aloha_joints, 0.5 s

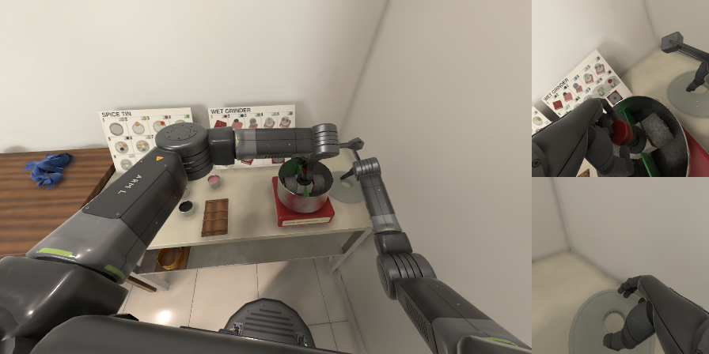R joints 37 13 -13 69 -7 -67 78, 659 -303 87, 39 24 -89, 51 -86 -1, 76, tips 15 1 125, 24 92 126, 6 92 126, -10 40 66, -22 39 60. L joints 86 1 -92 77 50 -86 91, 535 -80 214, 0 -1 -100, -98 -20 0, 29, tips 16 -16 107, 16 -78 107, 6 -44 73, -10 -41 63, -21 -39 59. Torso joints 387. Base. Head 7 47. Camera 73 8 659, 68 8 -73, 12 -99 0
[1.508, 0.009, -1.608, 1.340, 0.873, -1.499, 1.580, 0.31, 0.016, -0.016, 0.107, 0.016, -0.078, 0.107, 0.006, -0.044, 0.073, -0.010, -0.041, 0.063, -0.021, -0.039, 0.059, 0.648, 0.232, -0.223, 1.200, -0.127, -1.162, 1.364, 0.79, 0.015, 0.001, 0.125, 0.024, 0.092, 0.126, 0.006, 0.092, 0.126, -0.010, 0.040, 0.066, -0.022, 0.039, 0.060, 0.387, 0.000, 0.000, 0.000, 0.120, 0.819]

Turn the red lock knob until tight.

[1.519, -0.197, -1.623, 1.039, 0.951, -1.769, 1.954, 0.31, 0.016, -0.016, 0.107, 0.015, -0.078, 0.107, 0.006, -0.044, 0.074, -0.010, -0.040, 0.065, -0.021, -0.039, 0.060, 0.649, 0.231, -0.224, 1.203, -0.128, -1.166, 1.364, 0.79, 0.015, 0.001, 0.125, 0.024, 0.093, 0.125, 0.006, 0.092, 0.126, -0.010, 0.040, 0.066, -0.021, 0.039, 0.059, 0.386, 0.000, 0.000, 0.000, 0.119, 0.819]
